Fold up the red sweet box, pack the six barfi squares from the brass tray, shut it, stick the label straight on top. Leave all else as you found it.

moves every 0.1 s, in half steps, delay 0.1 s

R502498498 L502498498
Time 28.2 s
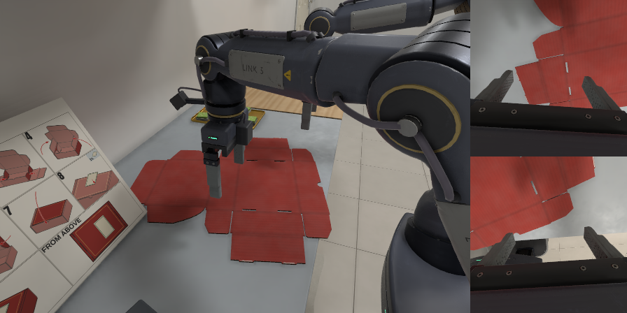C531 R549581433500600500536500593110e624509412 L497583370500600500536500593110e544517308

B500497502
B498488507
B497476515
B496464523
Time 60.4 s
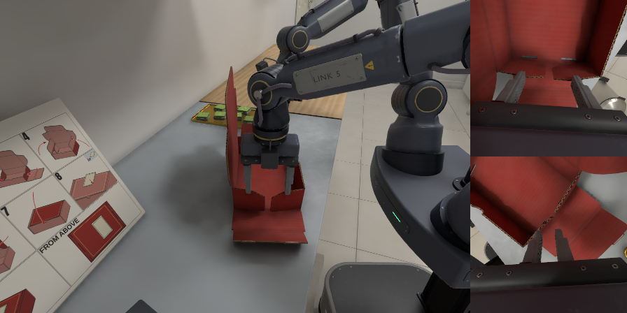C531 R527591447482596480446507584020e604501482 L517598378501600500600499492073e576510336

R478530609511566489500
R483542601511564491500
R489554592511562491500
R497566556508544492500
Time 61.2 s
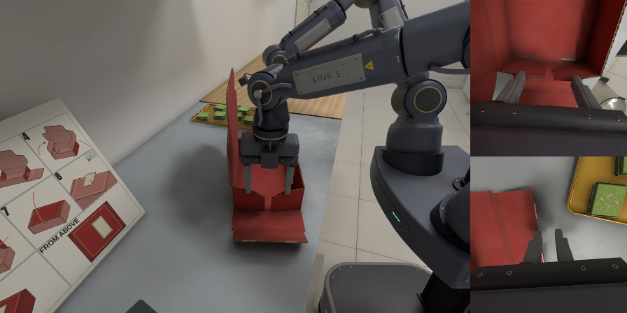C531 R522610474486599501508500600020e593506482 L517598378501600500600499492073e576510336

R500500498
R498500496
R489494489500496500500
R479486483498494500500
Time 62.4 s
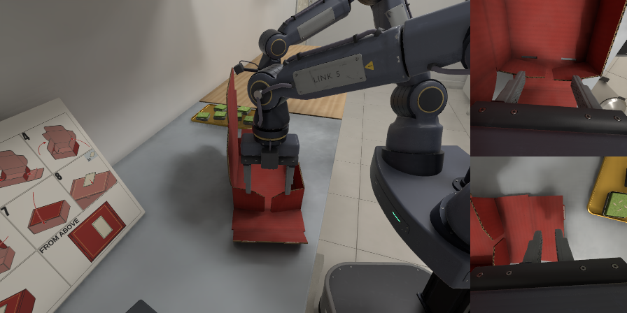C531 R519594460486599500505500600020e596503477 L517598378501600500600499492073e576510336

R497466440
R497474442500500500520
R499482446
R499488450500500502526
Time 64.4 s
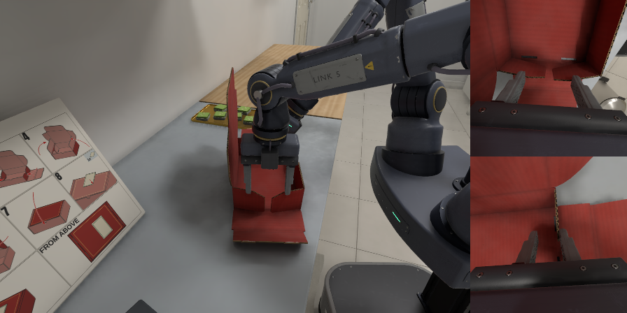C531 R517603432440580503505500600031e597498455 L517598378501600500600499492073e576510336

R505528514
R507520516
R507520512
R507520510
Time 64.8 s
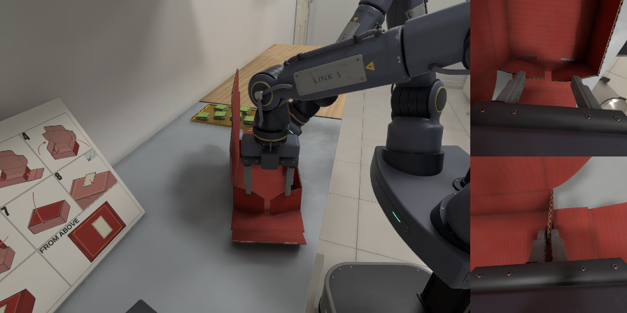C531 R517605434435576502504500600007e596498454 L517599378500600500600500491072e576510336

R507530510
R505538510
R505546510
R505550510
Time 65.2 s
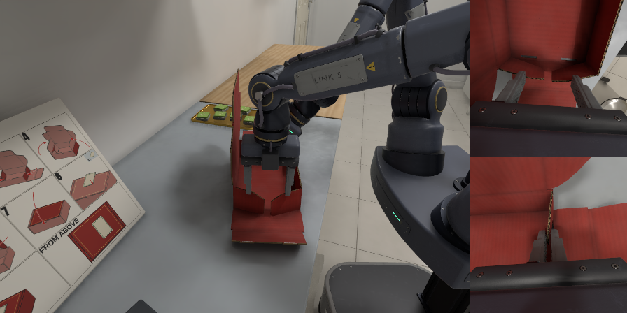C531 R517606434434575503504500600007e595499454 L517599378500600501600500491072e576510336

R498502502500500500500 L498502502500500500500
hold
hold
hold
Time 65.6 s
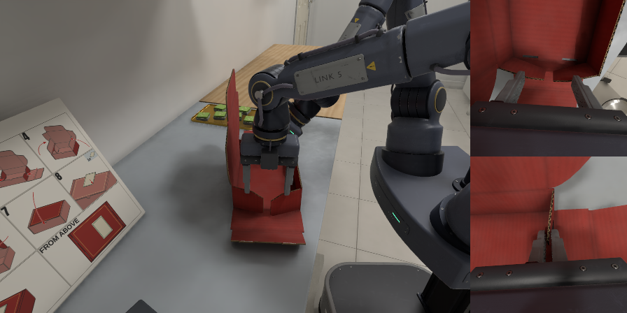C531 R516606434434575503504499600008e596499455 L517598378499600501600501491074e577510336

hold
R500502504500500500512 L502504502
R500494502 L504504506
R500480504 L505506512
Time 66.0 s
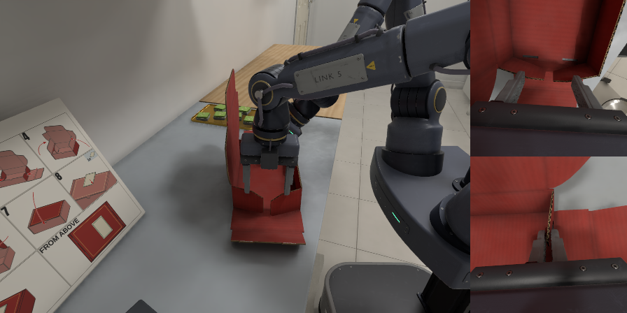C531 R516606434434575503503499600008e596498455 L517598378499600501600501492074e577510336

R502448504 L507506516
R505426512500502500500 L507506514
R510438535499502490500 L507510510
R511466561497502478500 L506516506
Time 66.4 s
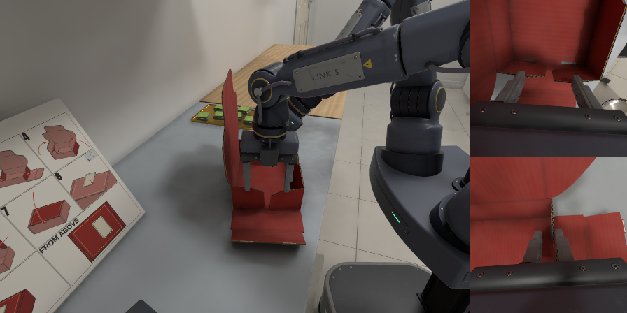C531 R517595436434575503504499600020e606495461 L517598381500600501600501491074e576510338

R510492585498502470500 L504520502
R511504597498502466500 L504524500
R513510603498502464500
R513510599498500466500
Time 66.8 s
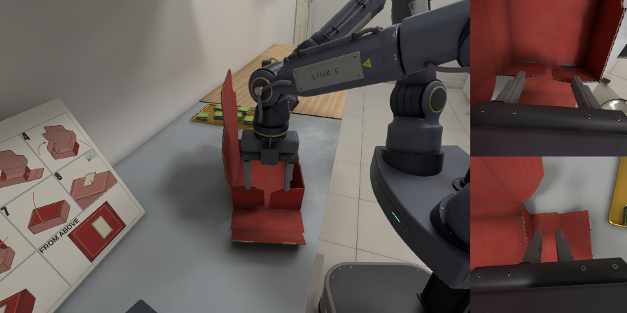C531 R519593454452588503506500600020e608497474 L517598381499600501600501491072e576510338

R511516595498500466500
R511526591498500466500
R508544573498502468500
R507562558498502470500
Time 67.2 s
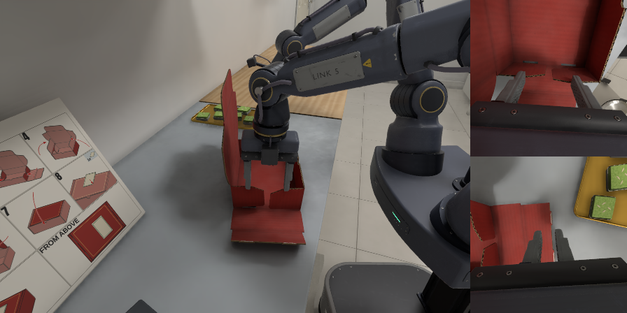C531 R521598473474597501507501600020e601501479 L517598381499600501600501491072e576510338

R504566530499502480500
R501560510
R502536500
R502516498
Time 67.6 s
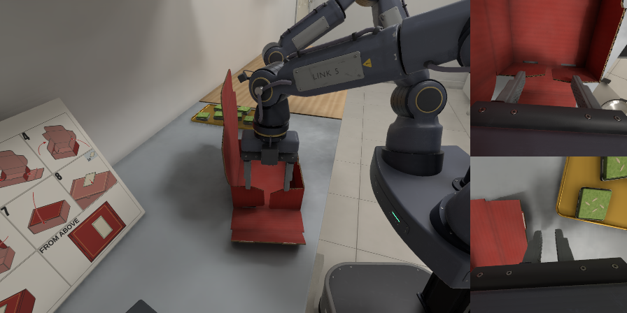C531 R521611479486599500508501600020e592506480 L517598381499600501600501491072e576510338

R500500498
hold
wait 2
R500498498
R500496498
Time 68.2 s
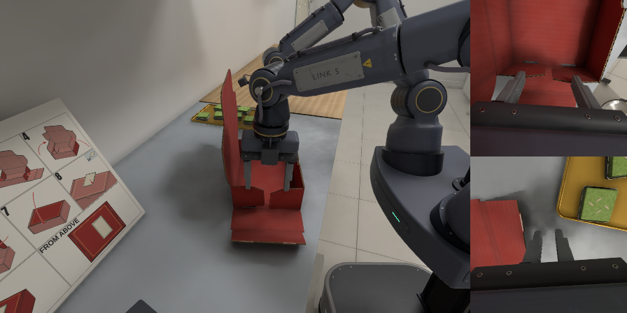C531 R521611479486599500508501600020e592506480 L517598381499600501600501491072e576510338

hold
R500498498
hold
hold
R499498482
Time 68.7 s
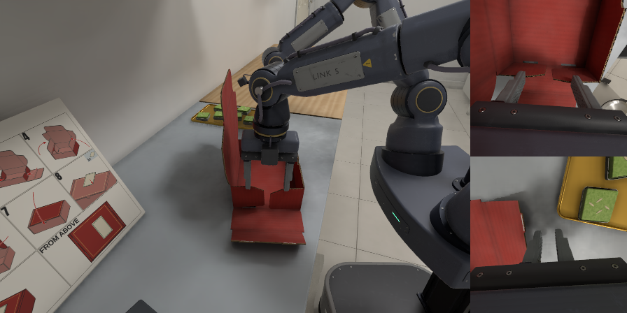C531 R521611478486599500508501600020e592506480 L517598381499600501600501491072e576510338

R498496468
R498488468
R499478478
R499468476500498500500
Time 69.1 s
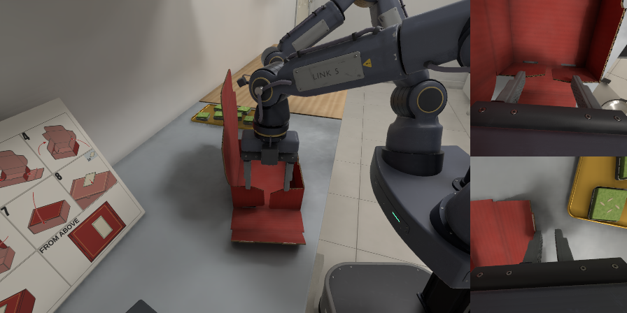C531 R521609474486599501508500600019e592505478 L517598381499600501600501491072e576510338

R500462468
R498456462
R498450460
R498448458
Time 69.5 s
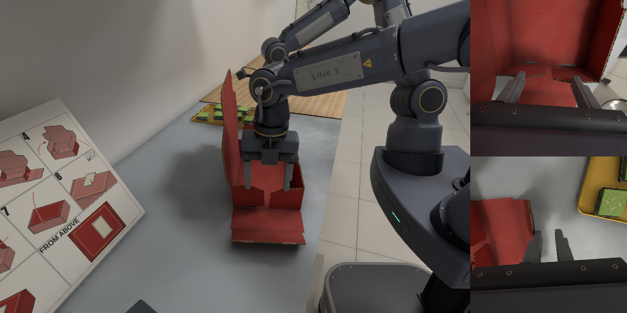C531 R520600467486599501507500600020e595503476 L517598381499600501600501491072e576510338

R499448452
R497452446
R495456442500500500508
R495464442
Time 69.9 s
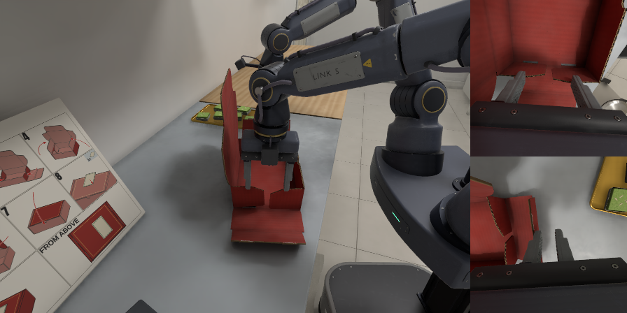C531 R519590457486599501507500600020e597501473 L517598381499600501600501491072e576510338

R495472440500500500520
R497482444
R497490450500500502512
R498498456500500508500
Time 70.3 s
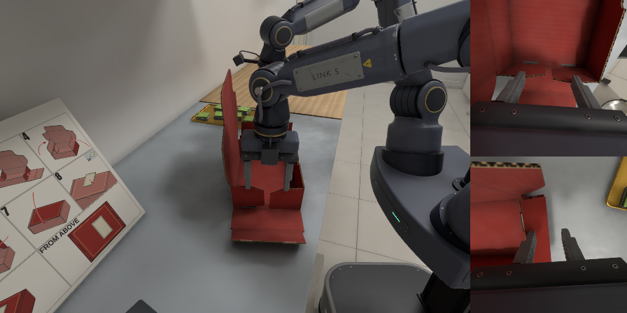C531 R519586446486599501507500600050e596500469 L517598381499600501600501491072e576510338

R498504462499500516510
R500514468501500518500
R499520472501500520504
R499524478503500522500
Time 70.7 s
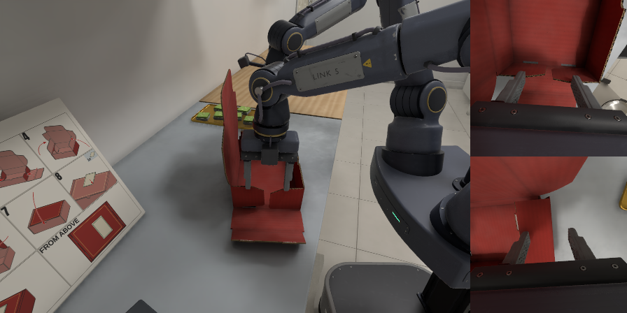C531 R518589438474597502508500600064e598499467 L517598381499600501600501491072e576510338

R501526484503500522500
R501528488503500522500
R503530490501500524496
R503528488501500522500
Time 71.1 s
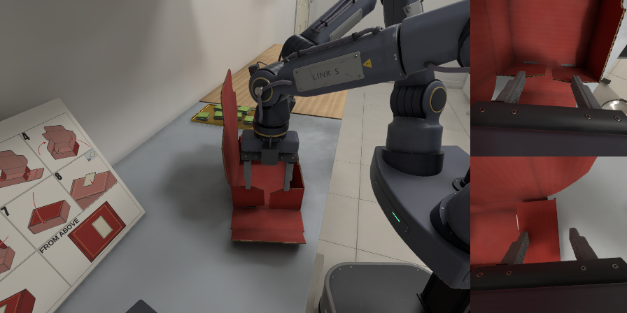C531 R518594436458591503508500600064e600498464 L517598381499600501600501491072e576510338

R501524486503500520483
R499522488503500518500
R501522490501498518477
R502524496501500516500e498496460
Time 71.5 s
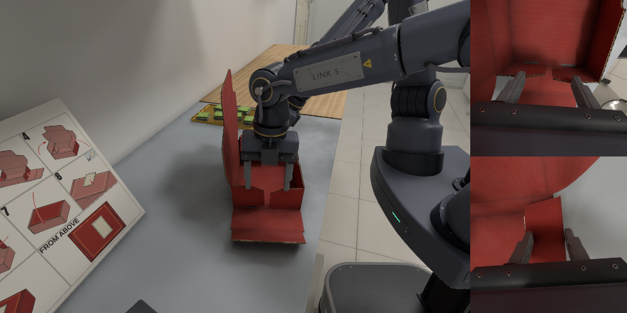C531 R517599433446584504508500600041e601497457 L517598381499600501600501491072e576510338

R502528500501500516491e495498448
R502528504501500514500e497500438
R502530504501500510500e493506440
R502528508502500508477e488508459
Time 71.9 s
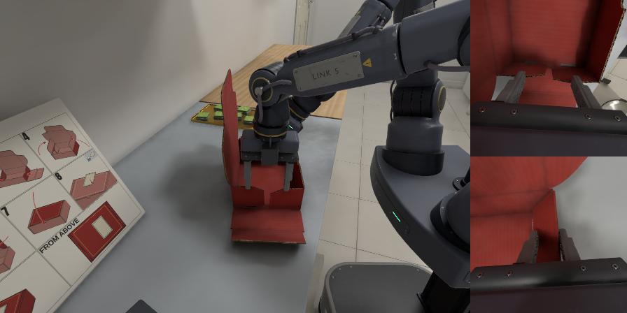C531 R518604434437578505508500600032e600497446 L517598381499600501600501491072e576510338

R501522514e484506491
R501520512e484506507
R502516506e488506507
R502516504e488506503
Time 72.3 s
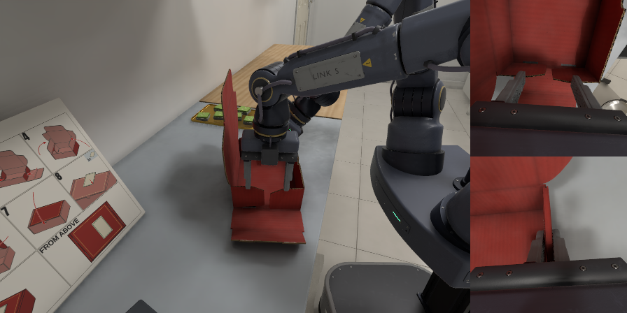C531 R518606436435576505507500600011e598497446 L517598381499600501600501491072e576510338

R502522502e480508505
R502530502500500498497e472512507
R500530502
R500524500
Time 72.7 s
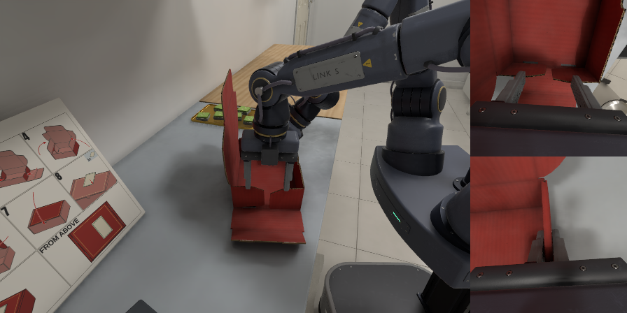C531 R518609436435576505508500600011e596498447 L517598381499600501600501491072e576510338

R500522500
R498518500
hold
hold
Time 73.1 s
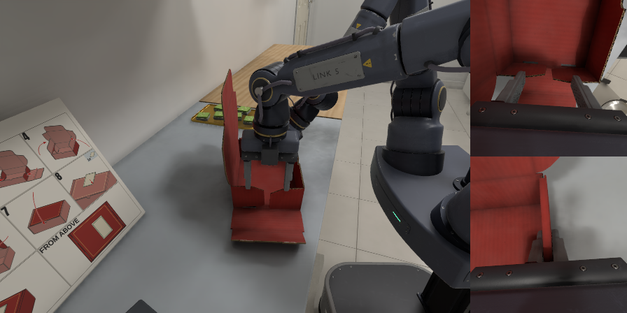C531 R518610437437578505508501600010e595499446 L517598381499600501600501491072e576510338

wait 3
R496516500
R496518500
R496520500
hold
